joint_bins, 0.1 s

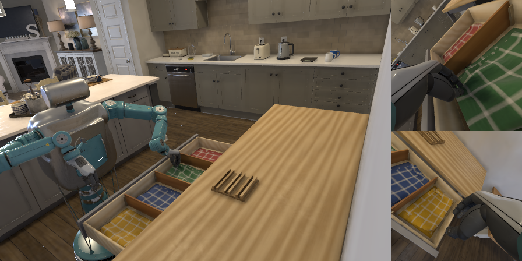R joints 117 53 -92 121 77 -84 69, 487 -199 1003, -15 0 -99, 99 1 -15, 35, tips 15 22 124, 21 72 125, 4 72 125. L joints 81 47 -92 102 53 -108 147, 483 331 782, 0 0 -100, 0 -100 0, 0, tips 15 -43 123, 22 -56 124, 4 -47 124. Torso joints 234. Base. Camera 1412 -599 1616, -56 71 -43, 81 58 -11

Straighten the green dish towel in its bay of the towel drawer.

128 128 128 128 128 128 128 93 128 128 128 128 128 128 128 128 128 129 129 129 129 129 126 127 0 128 128 128 128 128 128 128 128 128 128 128 128 128
